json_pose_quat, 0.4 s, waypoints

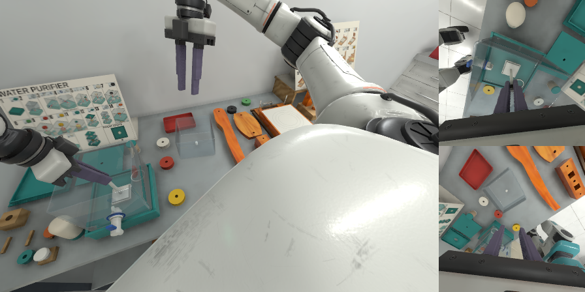R 487 -333 328, -6 28 -96, -99 -17 2, 40. L 525 -13 166, 1 -27 -96, 100 3 0, 9. Base. Head -49 49. Camera 122 -59 570, 44 -50 -75, -75 -66 0
{"right": {"position": [0.487, -0.333, 0.328], "rotation": [0.086, -0.755, 0.640, 0.115], "gripper": 0.040}, "left": {"position": [0.525, -0.013, 0.166], "rotation": [0.095, 0.689, 0.712, -0.094], "gripper": 0.009}, "base": [0.000, 0.000, 0.000], "head": [-0.850, 0.848]}

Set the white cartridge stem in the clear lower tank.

{"right": {"position": [0.488, -0.333, 0.328]}, "left": {"position": [0.525, -0.013, 0.165], "rotation": [0.091, 0.689, 0.713, -0.094], "gripper": 0.025}}
